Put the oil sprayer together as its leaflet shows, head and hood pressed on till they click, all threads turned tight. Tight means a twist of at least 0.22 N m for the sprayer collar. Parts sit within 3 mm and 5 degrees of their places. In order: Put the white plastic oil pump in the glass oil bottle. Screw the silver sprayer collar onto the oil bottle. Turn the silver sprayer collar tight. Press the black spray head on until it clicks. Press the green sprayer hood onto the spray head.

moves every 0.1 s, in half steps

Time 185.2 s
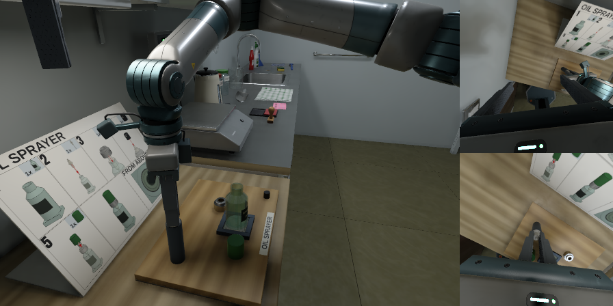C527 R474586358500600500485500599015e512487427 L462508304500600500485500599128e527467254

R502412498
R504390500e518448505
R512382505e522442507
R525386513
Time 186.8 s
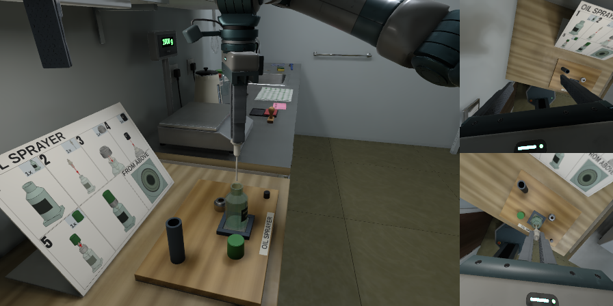C527 R506554383500600500485500599015e541475459 L462508304500600500485500599128e527467254

hold
R504498498
hold
hold
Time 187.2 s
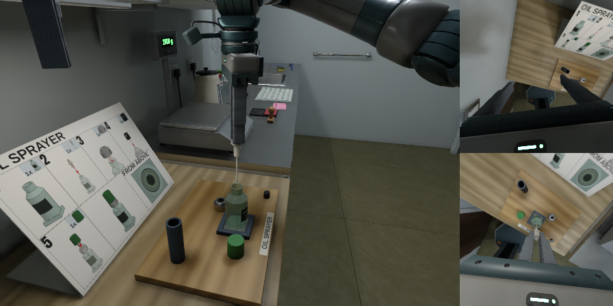C527 R506554383500600500485500599015e541475459 L462508304500600500485500599128e527467254

hold
hold
R502520500
R504544500
R504574500
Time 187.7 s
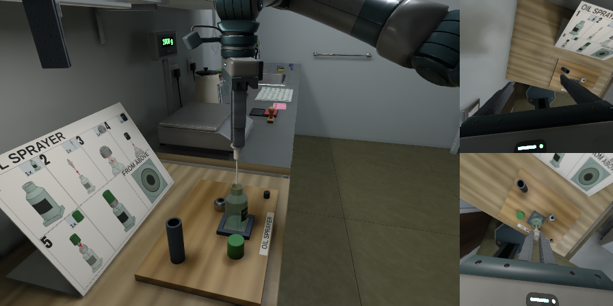C527 R506557383500600500485500599015e540476459 L462508304500600500485500599128e527467254

R502588500e478536495
R502590500e478538495
R502582498e478532491
R504562496
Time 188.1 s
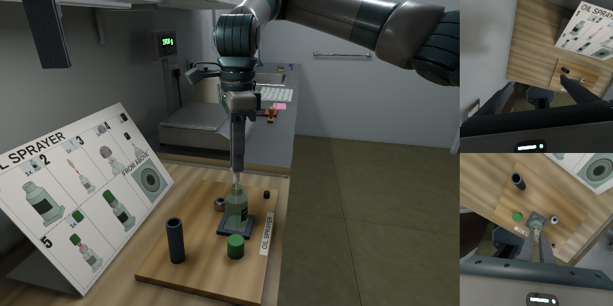C527 R506573383500600500485500599015e537483459 L462508304500600500485500599128e527467254

R504544496
R504528498
R502524498
R502518500
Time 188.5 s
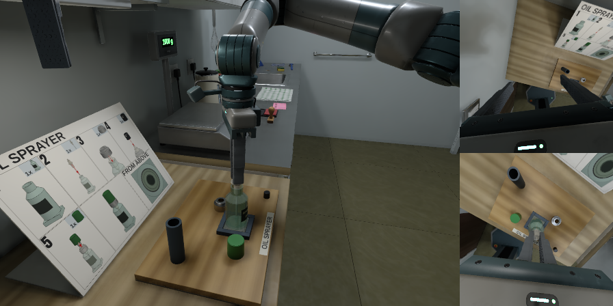C527 R506579383500600500485500599015e535486458 L462508304500600500485500599128e527467254

R502514498
R502508498
hold
hold
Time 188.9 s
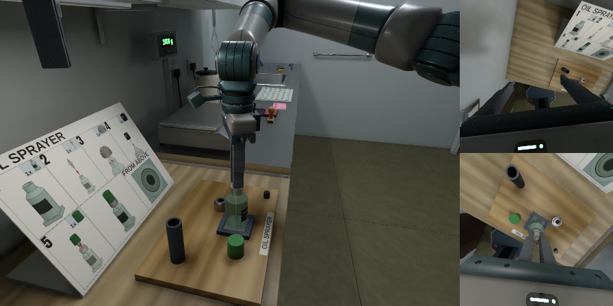C527 R506582383500600500485500599015e534487458 L462508304500600500485500599128e527467254

hold
R502498498500500500540
R502498498500500500540
R502498498500500500532
R504498498
